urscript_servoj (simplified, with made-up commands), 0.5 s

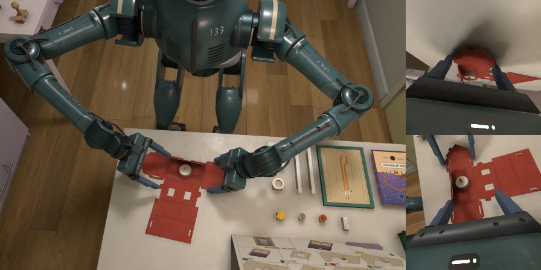R joints 100 46 -109 106 -56 39 -44, 464 -55 44, 7 71 -70, 100 -10 1, 95. L joints 84 50 -90 103 113 -61 -51, 449 108 16, -5 -59 -81, 100 -10 1, 91. Torso joints 249. Base. Camera 820 92 944, -48 -4 -88, -12 99 3
right: servoj([1.7380, 0.8099, -1.8944, 1.8444, -0.9820, 0.6739, -0.7691])
right: rq_move(34)
left: servoj([1.4732, 0.8802, -1.5692, 1.7962, 1.9643, -1.0700, -0.8886])
left: rq_move(44)
set_torso([0.249])
set_base([0.000, 0.000, 0.0000])

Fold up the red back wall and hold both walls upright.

right: servoj([1.7025, 0.8280, -1.8483, 1.7526, -0.8974, 0.7781, -0.8528])
right: rq_move(0)
left: servoj([1.4756, 0.8861, -1.5688, 1.8100, 1.9497, -1.0623, -0.8879])
left: rq_move(51)
set_base([0.000, 0.000, 0.0001])
